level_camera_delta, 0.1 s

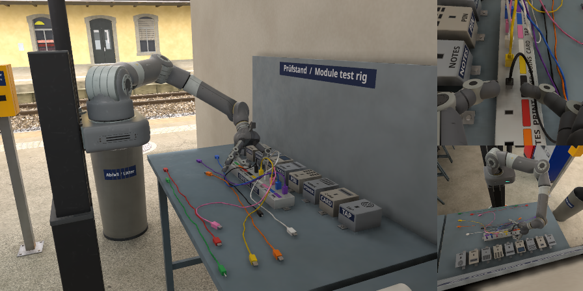R 136 488 1355, 21 67 -71, -95 -3 -30, 29, tips 0 -27 158, 30 124 158, 0 25 160, -30 124 158. Base. Camera 554, -1 28 96, 100 3 0

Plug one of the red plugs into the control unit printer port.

R496478511514500491499t500500500i500500500m500499500r500501499
